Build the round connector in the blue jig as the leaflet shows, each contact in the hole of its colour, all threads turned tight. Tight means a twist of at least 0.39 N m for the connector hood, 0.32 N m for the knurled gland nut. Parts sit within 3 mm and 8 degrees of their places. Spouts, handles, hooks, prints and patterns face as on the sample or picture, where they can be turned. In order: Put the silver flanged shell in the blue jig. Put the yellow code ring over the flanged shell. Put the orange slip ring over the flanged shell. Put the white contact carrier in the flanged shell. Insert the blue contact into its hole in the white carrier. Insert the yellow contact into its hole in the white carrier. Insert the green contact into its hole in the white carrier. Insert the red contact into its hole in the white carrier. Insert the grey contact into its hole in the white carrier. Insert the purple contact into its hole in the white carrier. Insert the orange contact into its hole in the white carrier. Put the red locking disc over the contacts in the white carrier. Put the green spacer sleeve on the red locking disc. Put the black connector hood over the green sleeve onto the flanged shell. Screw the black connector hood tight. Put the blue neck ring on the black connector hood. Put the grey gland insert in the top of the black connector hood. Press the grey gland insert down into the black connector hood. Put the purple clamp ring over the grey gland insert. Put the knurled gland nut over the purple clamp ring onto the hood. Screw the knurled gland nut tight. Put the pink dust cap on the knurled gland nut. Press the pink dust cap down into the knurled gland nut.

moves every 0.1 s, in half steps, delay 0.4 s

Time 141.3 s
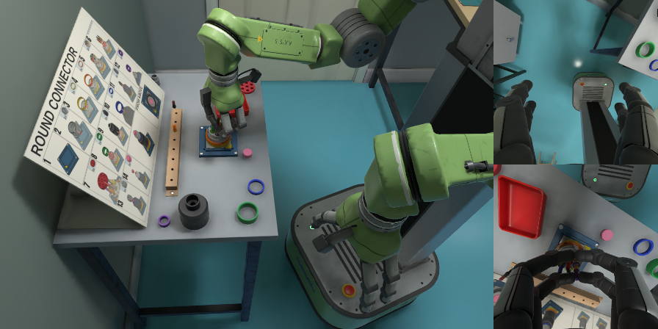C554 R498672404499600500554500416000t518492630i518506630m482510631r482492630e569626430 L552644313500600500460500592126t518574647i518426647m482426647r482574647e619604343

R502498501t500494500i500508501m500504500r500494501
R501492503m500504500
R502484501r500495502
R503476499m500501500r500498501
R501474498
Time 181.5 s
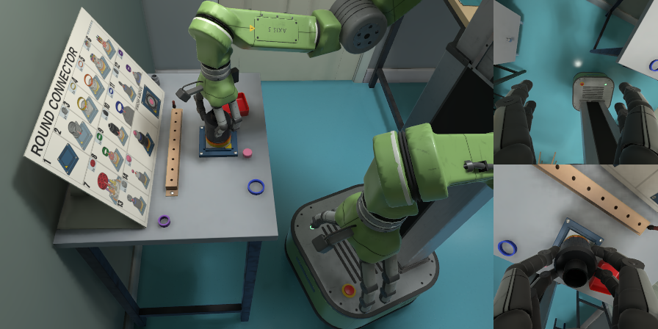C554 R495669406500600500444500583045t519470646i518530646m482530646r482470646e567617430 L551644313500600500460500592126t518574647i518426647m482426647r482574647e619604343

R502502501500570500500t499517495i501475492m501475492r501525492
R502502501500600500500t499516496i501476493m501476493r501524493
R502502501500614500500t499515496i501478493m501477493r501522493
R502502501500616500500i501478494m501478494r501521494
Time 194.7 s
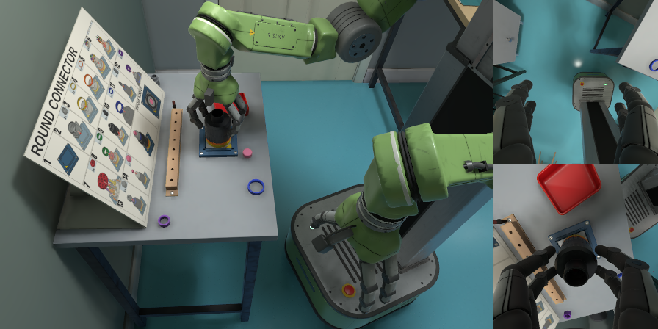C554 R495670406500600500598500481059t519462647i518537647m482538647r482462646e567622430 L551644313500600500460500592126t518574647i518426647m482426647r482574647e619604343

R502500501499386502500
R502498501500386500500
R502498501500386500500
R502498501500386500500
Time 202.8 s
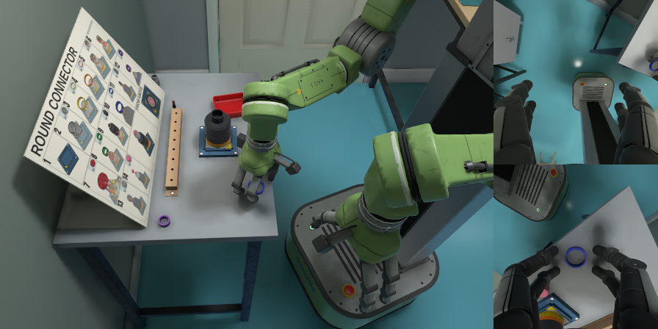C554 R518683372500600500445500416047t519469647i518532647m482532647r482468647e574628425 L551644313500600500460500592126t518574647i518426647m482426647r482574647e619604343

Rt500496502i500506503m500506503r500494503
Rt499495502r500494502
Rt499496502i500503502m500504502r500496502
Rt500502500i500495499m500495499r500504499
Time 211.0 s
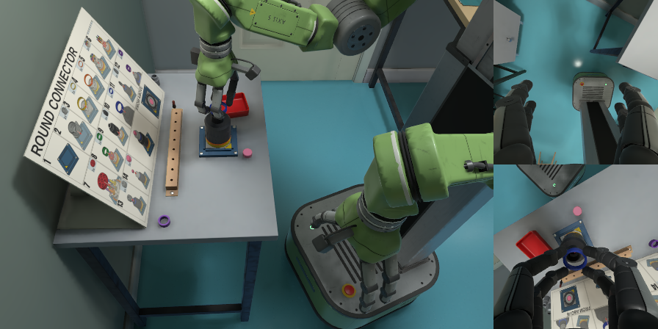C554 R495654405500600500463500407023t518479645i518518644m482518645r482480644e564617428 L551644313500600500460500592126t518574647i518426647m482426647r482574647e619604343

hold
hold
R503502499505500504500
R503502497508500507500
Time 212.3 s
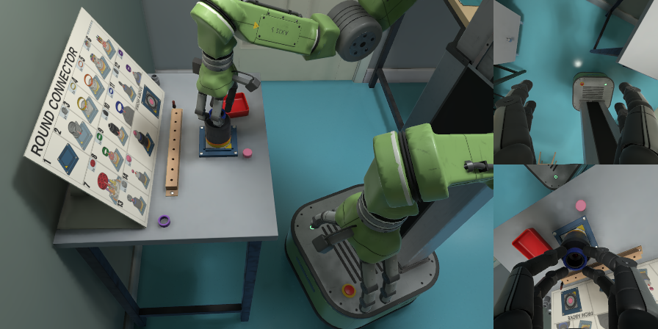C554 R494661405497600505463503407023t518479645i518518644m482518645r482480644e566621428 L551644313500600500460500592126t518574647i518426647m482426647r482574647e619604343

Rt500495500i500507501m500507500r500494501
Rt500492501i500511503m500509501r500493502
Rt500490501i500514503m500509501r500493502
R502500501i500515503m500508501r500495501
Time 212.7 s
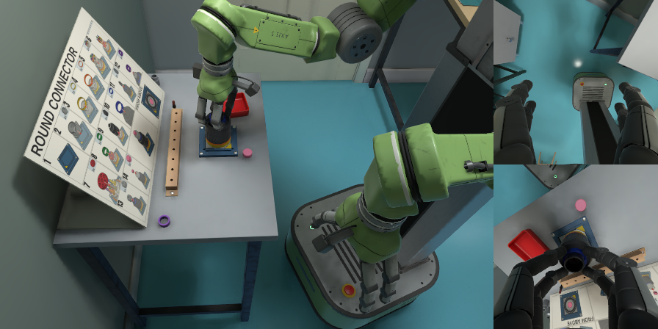C554 R494664405496600505463503407023t518479645i518518644m482518645r482480644e566622428 L552644313500600500460500592126t518574647i518426647m482426647r482574647e619604343

Rt500498500i500516503m500507501
Rt500501500i500515503m500504501
Ri500514503m500501500
Ri500512503
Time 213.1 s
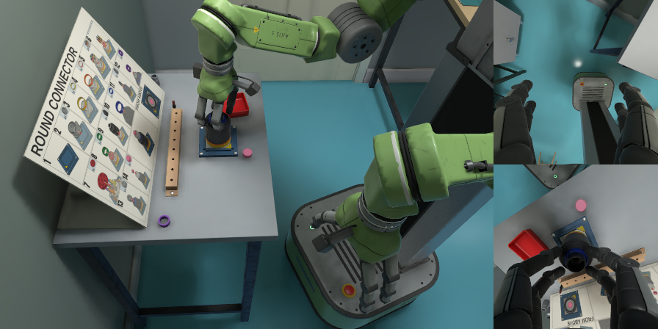C554 R495663405496600504463503407035t518471646i518522645m482525646r482474646e566622428 L552644313500600500460500592126t518574647i518426647m482426647r482574647e619604343

Rm500499500
R501504503503500499500
Ri500507502
Ri500506502
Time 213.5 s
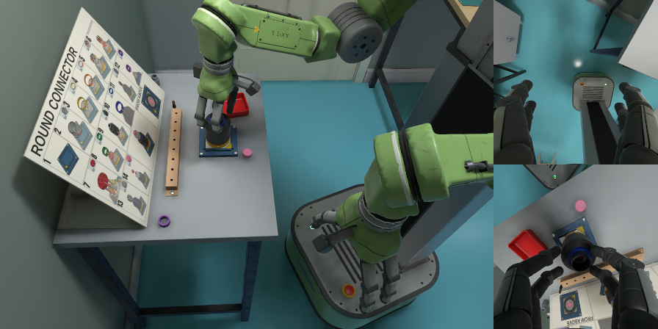C554 R495663405497600504463502407043t518471646i518530646m482530646r482472646e566622428 L552644313500600500460500592126t518574647i518426647m482426647r482574647e619604342

R501504503i500505502
R501500503i500504502
R499490502500496500500
R499476502499488497500i500501500
R493464516499482497500i500495498
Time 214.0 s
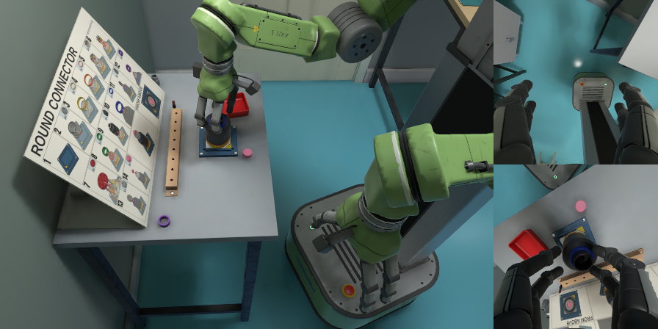C554 R495663405497600504464503407046t518471646i518533647m482530647r482472646e566622428 L552644313500600500460500592126t518574647i518426647m482426647r482574647e619604342

R481464540497476497500i500493498
R465474562497470497500
R453490581497470497500
R445500591497470497500
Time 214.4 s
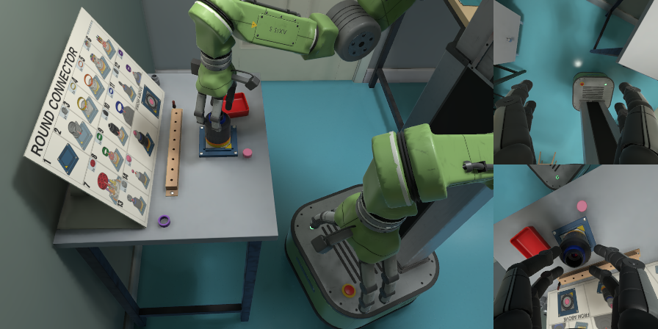C554 R494660405498600503469503405049t518471646i518536648m482529647r482472646e565621428 L551644313500600500460500592126t518574647i518426647m482426647r482574647e619604342

R444506593498470499500
R444508593499468502500
R443508591501468503500
R443508591502470501500
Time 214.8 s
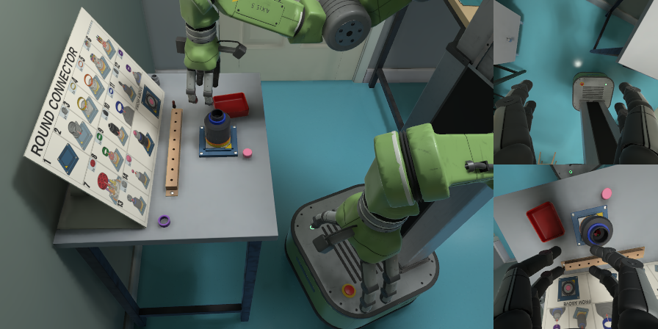C554 R486656420500600500490500401043t518471646i518530647m482529647r482472646e559616431 L552644313500600500460500592126t518574647i518426647m482426647r482574647e619604343

R441510590502470501500
R441514586501470503500
R440518579501470503500
R447522560501470503500
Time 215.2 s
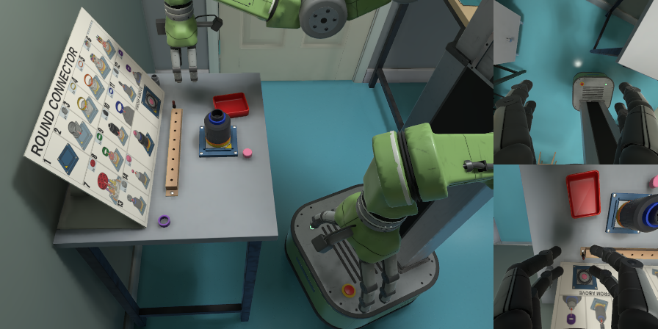C554 R473658440501600499514499401042t518471646i518529647m482529647r482472646e549613437 L551644313500600500460500592126t518574647i518426647m482426647r482574647e619604343

R457526536501470503500
R469536511501470503500
R477548493501470503500
R486550485501472503500
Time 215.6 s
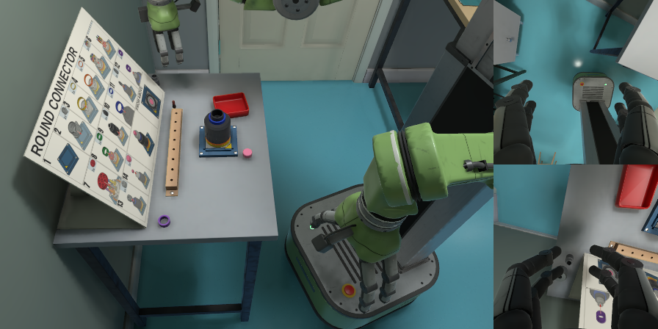C554 R460661458501600499536499407042t518471646i518529647m482529647r482472646e536607444 L551644313500600500460500592126t518574647i518426647m482426647r482574647e619604343

R494540487501476504500
R500524494501484503500
R503510497
hold
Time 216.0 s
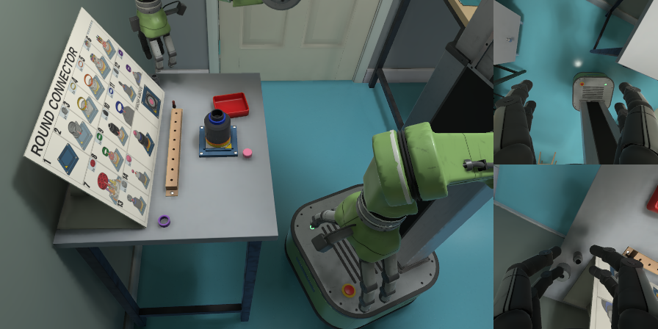C554 R453671460501600499556499417042t518471646i518529647m482529647r482472646e529604447 L551644313500600500460500592126t518574647i518426647m482426647r482574647e619604343

hold
R503498499
hold
hold
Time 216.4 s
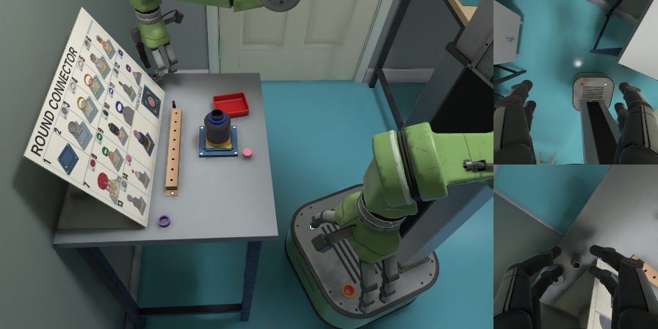C554 R452675459500600500563500423042t518471646i518529647m482529647r482472646e528604446 L551644313500600500460500592126t518574647i518426647m482426647r482574647e619604343

hold
hold
R503496497
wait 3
R501506498t500504500i500495500m500495500r500504500
R501516496
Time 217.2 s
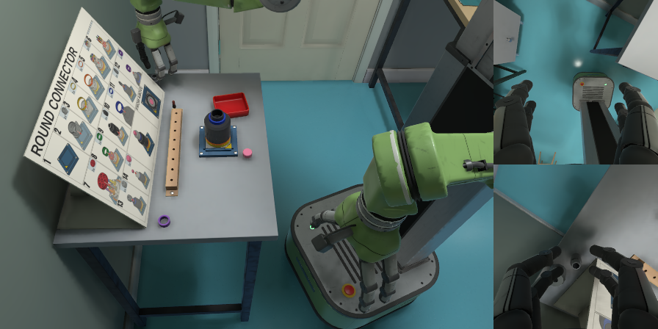C554 R452675459500600500563500423042t518471646i518529647m482529647r482472646e528605446 L551644313500600500460500592126t518574647i518426647m482426647r482574647e619604343

R501518496i500495500m500495500r500504500
R503514499t500504500i500495500m500495500r500504500
R502506501i500495500m500496500r500504500
R503502499t500504500r500504500
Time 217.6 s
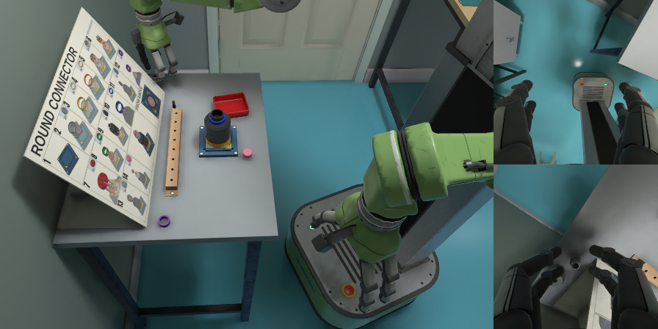C554 R452676459500600500563500422039t518473646i518527647m482527647r482473646e528605446 L551644313500600500460500592126t518574647i518426647m482426647r482574647e619604343

Ri500495499m500495499r500505499
Rt500511497i500483494m500482494r500517495
Rt500501500i500496499m500497499r500503499
R502498501t500499501i500504501m500504501r500497501
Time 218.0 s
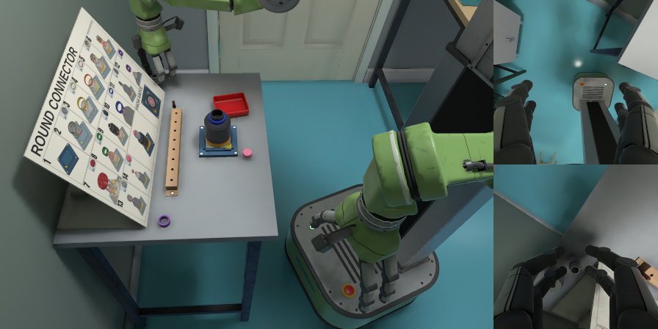C554 R452679459500600500563500423028t518477646i518522647m482522647r482478646e527605446 L551644313500600500460500592126t518574647i518426647m482426647r482574647e619604343

Rt500495502m500508502r500493502
Rr500495502
Rm500502501r500498501
R504498499
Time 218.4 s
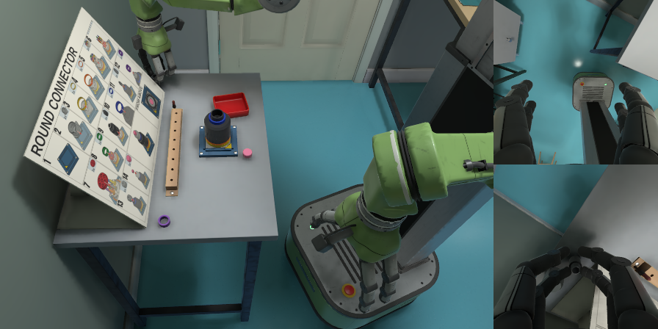C554 R452680459500600500563500423013t518483645i518512644m482515645r482484645e528605446 L551644313500600500460500592126t518574647i518426647m482426647r482574647e619604343

R506498500m500499500
hold
hold
hold
Rt500505500i500495500m500495500r500505500
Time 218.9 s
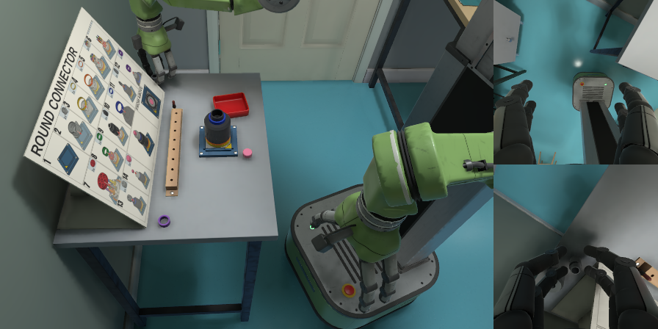C554 R452680459500600500563500423024t518480647i518520646m482521647r482479647e528605446 L551644313500600500460500592126t518574647i518426647m482426647r482574647e619604343

Ri500491500
Rt500505500i500496500m500495500r500505500
Rt500505500i500495500m500495500r500506500
Rt500505500i500497500m500495500r500505500
Rt500501499i500497499m500497499r500503499
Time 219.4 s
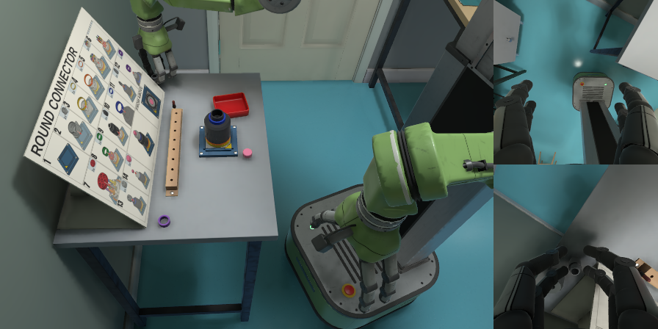C554 R453680459500600500563500423020t518482647i518518646m482519647r482481647e528605446 L551644313500600500460500592126t518574647i518426647m482426647r482574647e619604343

Rt500503498i500493497m500492496r500508496
Rt500506497i500488495m500487494r500514494
Rt500508496i500487494m500484493r500516493
Rr500516493
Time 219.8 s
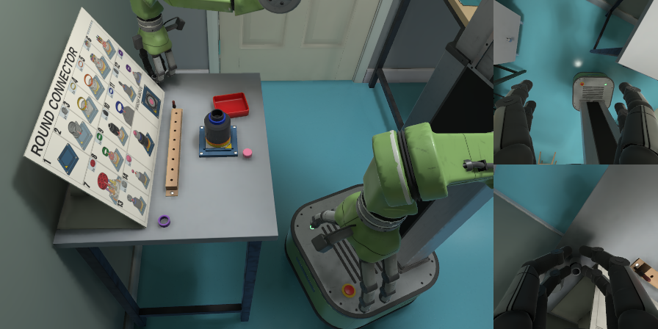C554 R453680459500600500563500423008t518488647i518512646m482515647r482485647e528605446 L551644313500600500460500592126t518574647i518426647m482426647r482574647e619604343

Rt500502499i500498499m500489496r500512495
Rt500496502i500505502m500497499r500503499
hold
Rt500497501
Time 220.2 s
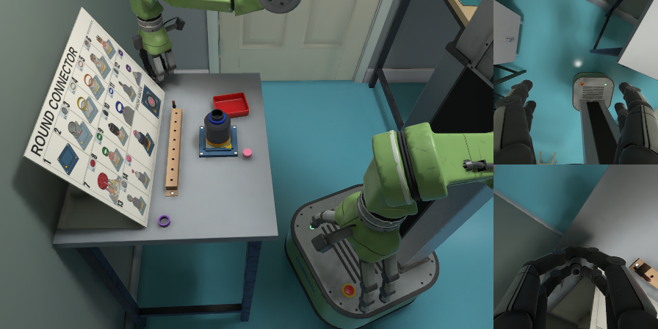C554 R453680459500600500563500423000t518492644i518504643m482513646r482486646e528605446 L551644313500600500460500592126t518574647i518426647m482426647r482574647e619604343

Rt500503498i500496498m500490496r500510496
R502490501t500508496i500490495m500484493r500516493
R504476501
R508456502t500505498i500493497
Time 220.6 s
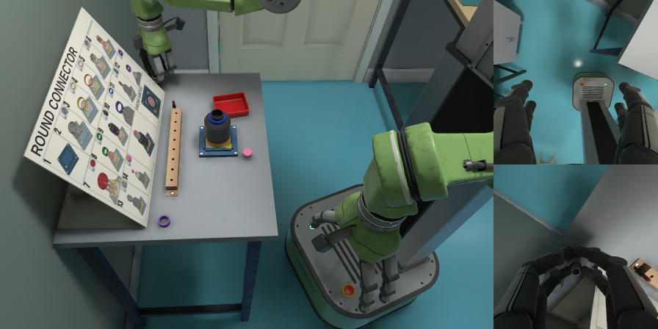C554 R453680459500600500563500423003t518489645i518508644m482514646r482485646e528605446 L551644313500600500460500592126t518574647i518426647m482426647r482574647e619604343

R514434509t500499501i500502501m500493498r500507497
R523424507t500496502i500505502m500497499r500504499
R532428498i500505502
R545440479t500499500i500502501m500495498r500506498
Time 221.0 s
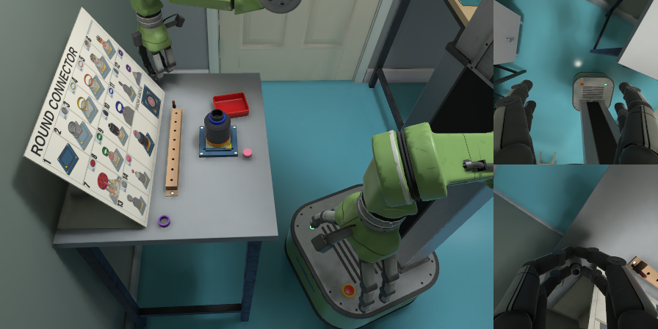C554 R453676459500600500563500423000t518492643i518504642m482513646r482486646e528605446 L551644313500600500460500592126t518574647i518426647m482426647r482574647e619604343

R558448452t500505498i500494497m500488495r500512495
R567458431t500508496i500489495m500484493r500516493
R568466421
R567472417t500502499i500496498m500488495r500513495
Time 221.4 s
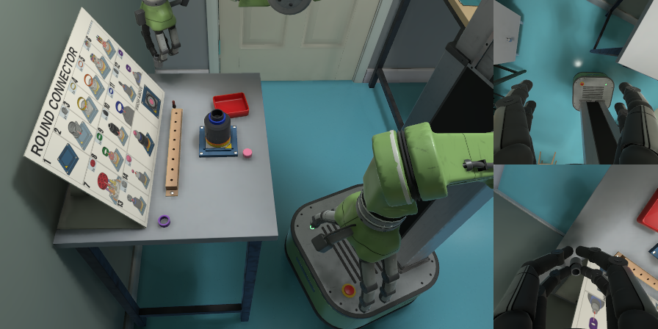C554 R458662459499600500563501423004t518489645i518508644m482514646r482485646e533606446 L551644313500600500460500592126t518574647i518426647m482426647r482574647e619604343

R565478416t500496502i500505502m500497499r500504499
R566482414t500495502
R566484414t500497501r500504499
R566486414t500502499i500497499m500491497r500509496
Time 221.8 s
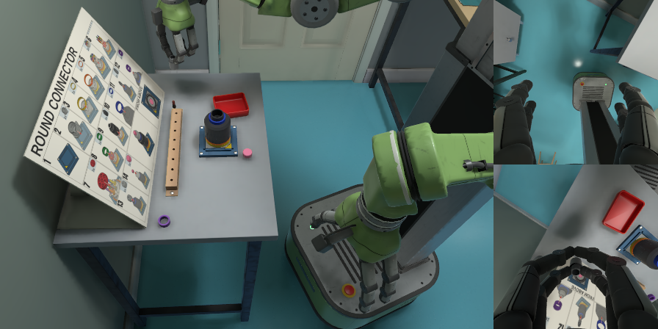C554 R471653445499600501563501423000t518492643i518504642m482513645r482486646e545609440 L551644313500600500460500592126t518574647i518426647m482426647r482574647e619604343

R564488414t500508497i500490496m500485494r500515494
R560494419i500489496m500484494r500516494
R552506431r500515494
R540518448498500499500t500499501i500501501m500493498r500507498
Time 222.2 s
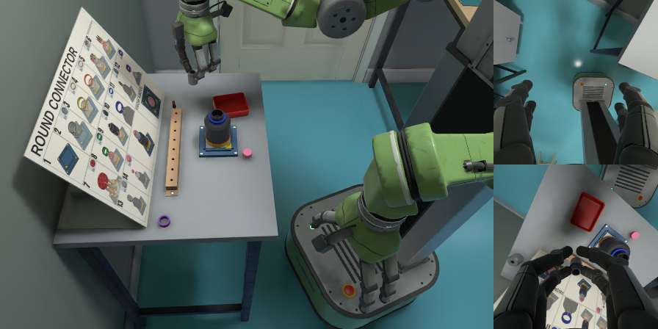C554 R485649427499600501563501422004t518488645i518509644m482514646r482485646e557611434 L551644313500600500460500592126t518574647i518426647m482426647r482574647e619604343

R522524471t500496501i500505502m500497499r500503499
R509522490
R503512497t500499500i500502500m500495498r500506498
Rt500505498i500494497m500488495r500512495
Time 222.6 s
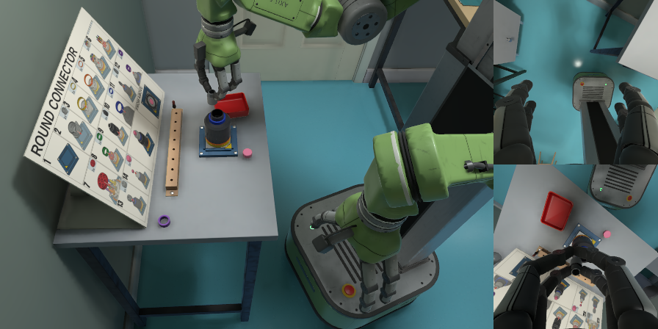C554 R496649411499600501563501423000t518492644i518504643m482513646r482486646e566612431 L552644313500600500460500592126t518574647i518426647m482426647r482574647e619604343

Rt500508497i500490495m500484493r500516493
hold
Rt500502499i500496498m500488495r500512495
Rt500496501i500505502m500497499r500503499
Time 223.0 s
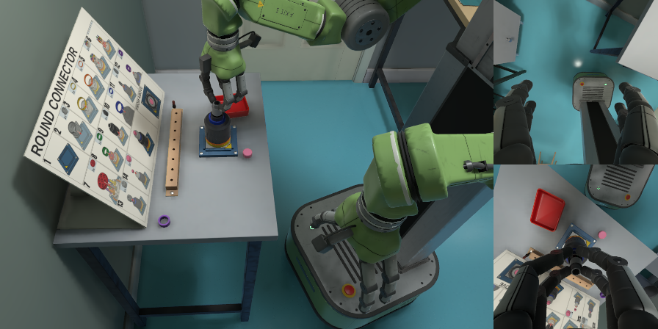C554 R498653408500600500563500422003t518489645i518508644m482514646r482485646e568615430 L551644313500600500460500592126t518574647i518426647m482426647r482574647e619604343

hold
Rt500497501
Rt500502500i500497499m500491497r500509497
Rt500507498i500490496m500485495r500515494
R501500503t500507497i500489495m500484494r500516493
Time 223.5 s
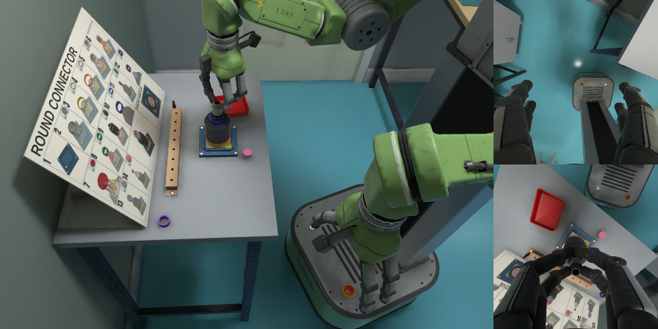C554 R498653408500600500563500423000t518490644i518506643m482514646r482486646e568615430 L551644313500600500460500592126t518574647i518426647m482426647r482574647e619604343

Rm500485494
Rt500499500i500502500m500493497r500508497
Rt500496501i500505502m500497499r500504499
Ri500505502
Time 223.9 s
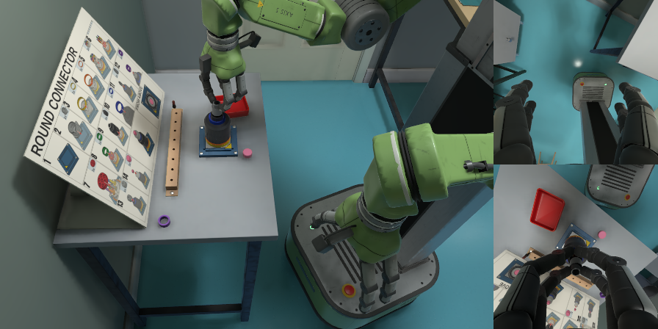C554 R498653408500600500563500423000t518492644i518505643m482513646r482486646e568615430 L551644313500600500460500592126t518574647i518426647m482426647r482574647e619604343

Rt500499501i500501501m500494498r500506498
Rt500505498i500493497m500487495r500513495
Rt500508497i500490495m500484493r500516493
Ri500491496
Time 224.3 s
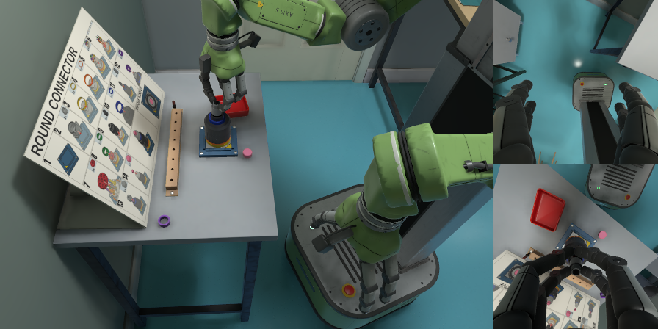C554 R498653408500600500563500423001t518490644i518507644m482514646r482486646e568615430 L551644313500600500460500592126t518574647i518426647m482426647r482574647e619604343

Rt500502499i500497499m500489495r500511495
R502502501t500496502i500505502m500497499r500503499
R503506503i500505502
R501510503
R502516501t500507497i500491496m500484494r500516494e502502501
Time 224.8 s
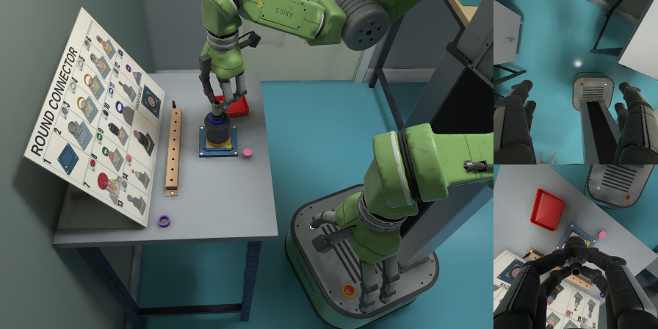C554 R498653408500600500563500423000t518492644i518504643m482514646r482486646e568615430 L551644313500600500460500592126t518574647i518426647m482426647r482574647e619604343

R502518501t500519490i500475485m500469483r500531483e502502501
R504516501t500526484i500466476m500459473r500541473e504504501
Rt500518489i500475483m500465478r500535478
R502504501t500510494i500484491m500473486r500527486
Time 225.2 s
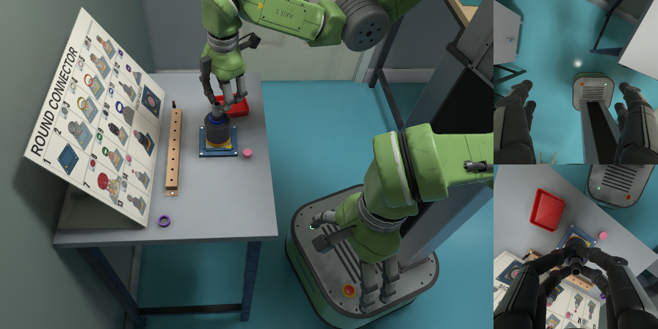C554 R498654408500600500563500423004t518489645i518508644m482514646r482485646e568616430 L551644313500600500460500592126t518574647i518426647m482426647r482574647e619604343

Rt500503497i500494497m500482492r500518492
Rt500496500i500504501m500492497r500509497
Rt500493502i500509503m500498499r500503499
Ri500509503
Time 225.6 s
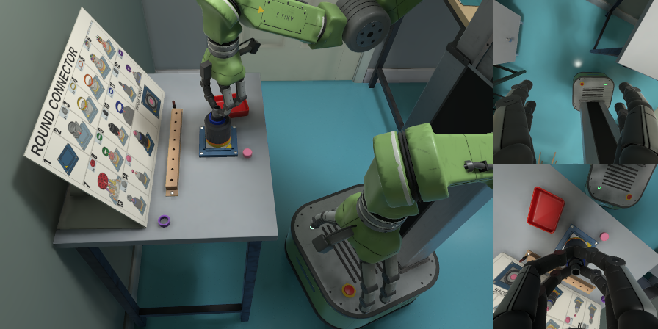C554 R498657408500600500563500423000t518493643i518503642m482513645r482487646e569616431 L551644313500600500460500592126t518574647i518426647m482426647r482574647e619604343

R502498501t500492502i500511503m500502500r500499500
R502494501t500483502i500520503m500513501r500487501
R499486502t500475501i500527502m500523501r500477501
R499478504t500478500i500525501m500523500r500477500
